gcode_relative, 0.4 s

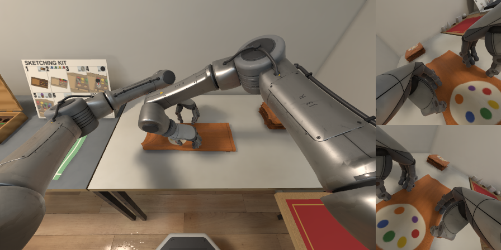R 523 5 44, 14 -2 -99, 9 -100 4, 39, tips 14 23 134, 25 79 135, 7 78 136, -11 79 131. L 654 4 46, -15 -3 -99, 8 100 -4, 40, tips 14 -22 134, 25 -79 136, 6 -79 135, -11 -79 131. Base. Head 0 46. Camera 137 1 560, 69 0 -72, 0 -100 0

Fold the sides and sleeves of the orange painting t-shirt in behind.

T1 G91 G1 X1.9 Y0.3 Z-15.5 A0.5 B-0.4 C0.0 S39.6
T2 G91 G1 X-0.4 Y0.9 Z-15.7 A0.4 B0.1 C0.0 S40.5
